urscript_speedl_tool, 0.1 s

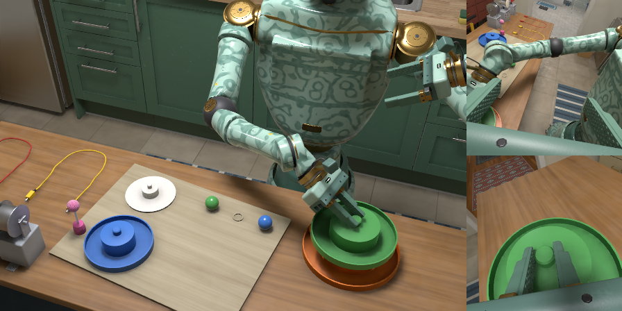R 272 926 859, 70 53 -48, -57 1 -82, 25. L 353 695 1041, -87 44 23, 25 -1 97, 110. Camera 1043, 0 65 76, 100 1 0

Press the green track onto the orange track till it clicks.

speedl(in_tool([-0.044, -0.003, 0.024, 0.00, 0.00, 0.00]), a=5) # right
rq_move(255) # right
speedl(in_tool([0.000, 0.000, 0.000, 0.00, 0.00, 0.00]), a=5) # left
rq_move(0) # left
